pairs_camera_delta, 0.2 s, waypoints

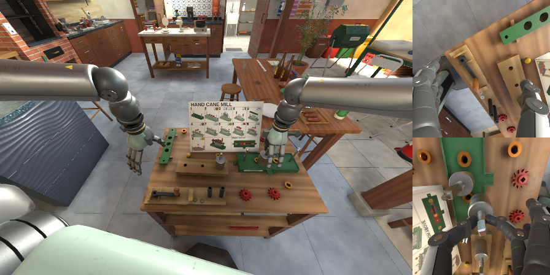R 287 63 641, 0 70 72, 3 72 -70, 8, tips 0 -13 143, 23 78 145, 0 13 145, -23 80 145. L -229 74 562, 1 69 72, 54 -61 58, 126, tips 0 76 145, 23 -74 147, 0 -74 147, -23 -74 147. Base. Camera 679, 0 -69 -72

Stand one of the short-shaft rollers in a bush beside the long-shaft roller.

R: position x=-1 y=-23 z=+22 rotation rx=+0.6 ry=+0.4 rz=+0.2 grip=-8 thumb thumb_x=+0 thumb_y=+35 thumb_z=-24 index index_x=+0 index_y=+0 index_z=+0 middle middle_x=+0 middle_y=-50 middle_z=-45 ring ring_x=+0 ring_y=+0 ring_z=+0 | L: position x=-1 y=+0 z=+0 rotation rx=+0.1 ry=+0.1 rz=+0.3 | base forward=+0 left=+0 turn_left=+0.0
